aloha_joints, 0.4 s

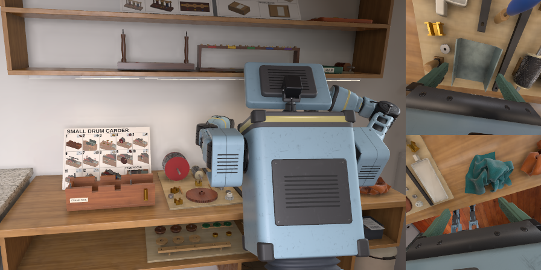R joints 139 49 -84 119 -63 103 -106, 381 -205 280, 0 0 -100, 0 -100 0, 110. L joints 113 7 -93 39 91 -87 36, 667 125 74, 0 1 -100, -7 100 1, 110. Torso joints 430. Base. Camera -1065 449 654, 96 -11 -24, -11 -99 2
[1.970, 0.119, -1.621, 0.682, 1.590, -1.523, 0.629, 1.00, 2.423, 0.853, -1.472, 2.082, -1.105, 1.790, -1.846, 1.00, 0.430, 0.000, 0.000, 0.000]

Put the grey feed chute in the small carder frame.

[1.946, 0.119, -1.617, 0.675, 1.579, -1.500, 0.631, 1.00, 2.424, 0.853, -1.472, 2.083, -1.104, 1.790, -1.845, 1.00, 0.430, 0.000, 0.000, 0.000]
